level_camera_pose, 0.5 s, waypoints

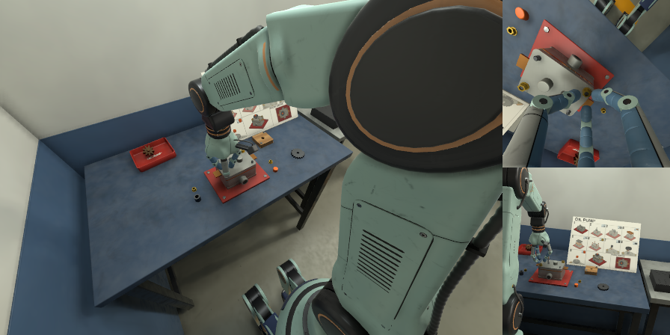R -80 439 379, 0 100 6, -76 4 -64, 21, tips 0 -18 147, 16 9 147, -16 9 146. Camera 554, 0 76 65, 100 0 0
R480610345500600506424504436021t500500500i500500500m500500500

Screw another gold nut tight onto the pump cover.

R480615345500600506528505404021
